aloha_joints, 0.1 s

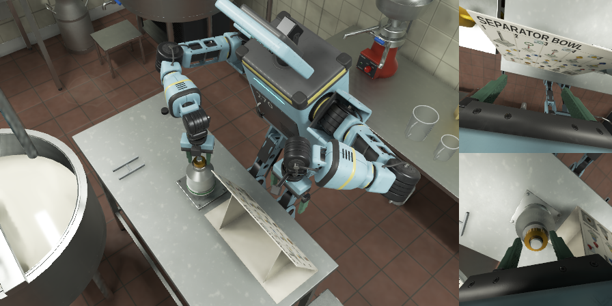R joints 121 13 -96 93 -78 86 -147, 456 -4 186, 0 1 -100, -72 70 1, 56. L joints 152 68 -105 113 114 -107 46, 380 360 333, 0 0 -100, 0 -100 0, 110. Torso joints 466. Base. Camera 933 771 1411, -38 -47 -79, -79 61 1
[2.647, 1.190, -1.835, 1.965, 1.994, -1.862, 0.803, 1.00, 2.110, 0.234, -1.683, 1.621, -1.365, 1.494, -2.572, 0.51, 0.466, 0.000, 0.000, 0.000]

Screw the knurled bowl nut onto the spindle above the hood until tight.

[2.647, 1.189, -1.835, 1.965, 1.994, -1.862, 0.803, 1.00, 2.109, 0.234, -1.683, 1.622, -1.365, 1.494, -2.572, 0.27, 0.466, 0.000, 0.000, 0.000]
